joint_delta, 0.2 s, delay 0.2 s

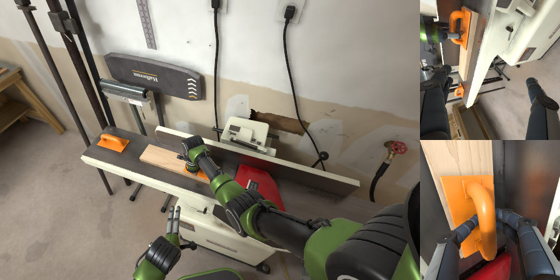R joints -20 27 55 6 -87 49, 636 -62 64, 46 -26 -85, 74 -42 53, 18, tips 0 -24 149, 12 11 147, -12 10 146. L joints -42 -30 119 -5 -81 33, 345 76 109, 75 -12 -64, -64 11 -76, 126, tips 0 75 145, 12 -74 147, -12 -74 147. Torso joints 749. Base. Camera 105 -12 948, 60 -11 -79, -18 -98 0

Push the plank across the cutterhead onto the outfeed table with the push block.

R500499495495506500497t500504498i500504500m500505500 L499499500500501501500t500500500 B500500500
